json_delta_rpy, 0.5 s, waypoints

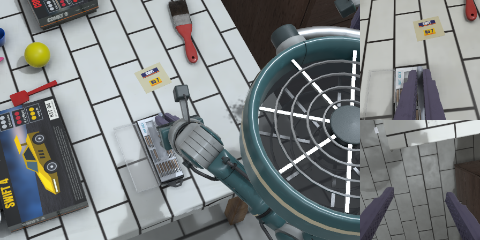R 348 0 225, 1 2 -100, 96 -26 0, 80. L 441 342 46, 67 1 -74, -2 -100 -4, 8. Camera -54 560 1058, 42 -22 -88, -39 -92 4

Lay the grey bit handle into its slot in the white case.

{"right": {"position": {"x": -0.1, "y": 0.1, "z": 0.0}}, "left": {"position": {"x": 0.1, "y": 23.7, "z": -20.4}, "rotation": {"roll": 0.1, "pitch": 0.0, "yaw": 0.0}, "grip": 0.07}}
